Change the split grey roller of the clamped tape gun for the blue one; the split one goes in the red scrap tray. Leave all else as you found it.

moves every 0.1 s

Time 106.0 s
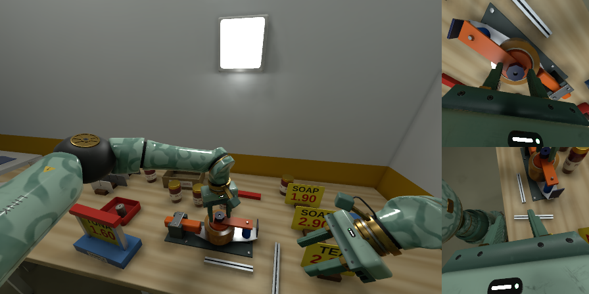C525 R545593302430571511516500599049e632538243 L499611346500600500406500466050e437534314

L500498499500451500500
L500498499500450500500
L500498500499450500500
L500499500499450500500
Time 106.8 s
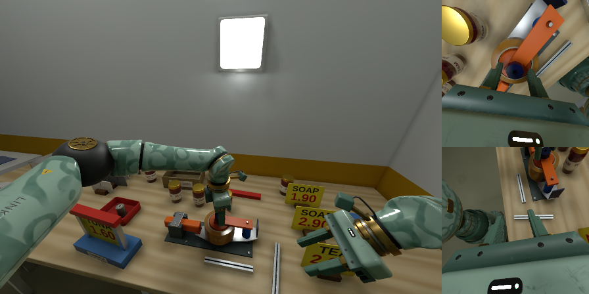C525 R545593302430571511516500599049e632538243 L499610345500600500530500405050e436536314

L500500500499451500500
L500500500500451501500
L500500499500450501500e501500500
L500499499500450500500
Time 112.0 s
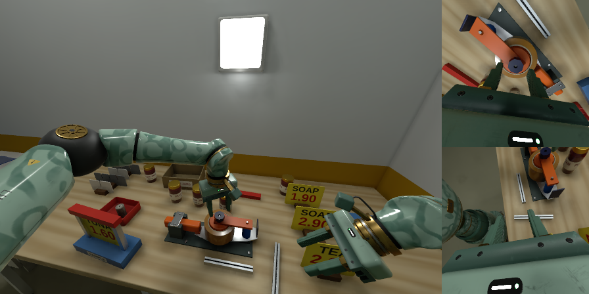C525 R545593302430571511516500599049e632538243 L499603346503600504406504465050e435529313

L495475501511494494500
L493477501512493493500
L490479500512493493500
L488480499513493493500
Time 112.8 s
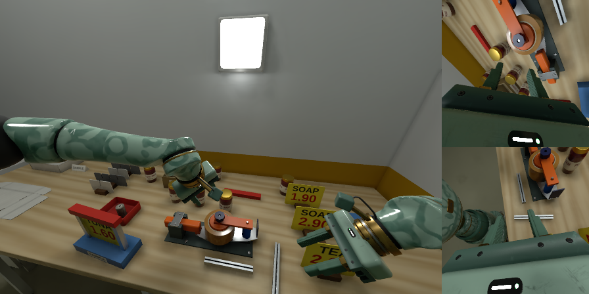C525 R545593302430571511516500599049e632538243 L488587346518588544420540454050e411521304

L479495497512493493500
L481498497512494494500
L484500498509495495500e484504491
L489502498506496496500
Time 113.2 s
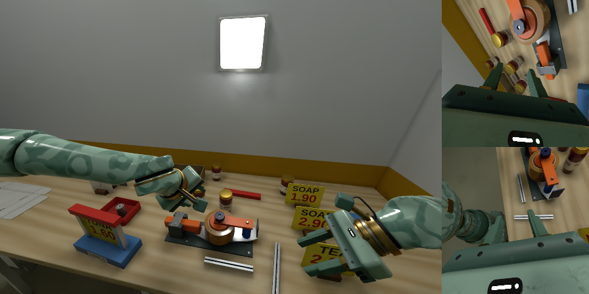C525 R545593302430571511516500599049e632538243 L480586345522578559428553455050e400523299

L495501499504498498500
hold
hold
hold
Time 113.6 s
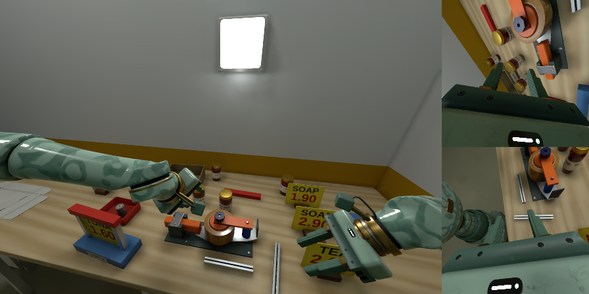C525 R545593302430571511516500599049e632538243 L479586345522576561429555456050e398524298

hold
hold
hold
hold
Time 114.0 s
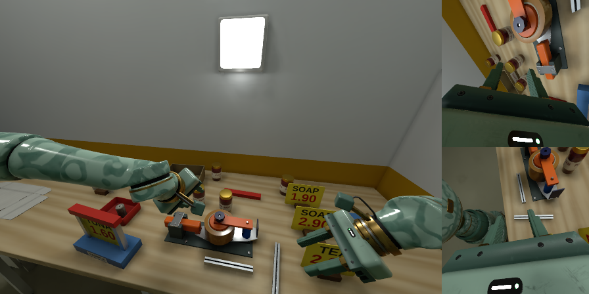C525 R545593302430571511516500599049e632538243 L480587345522577561429555456050e398524298

hold
hold
hold
hold
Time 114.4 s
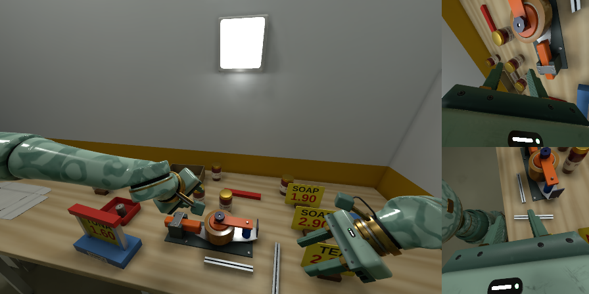C525 R545593302430571511516500599049e632538243 L480586345522577561429555456050e398524298

done
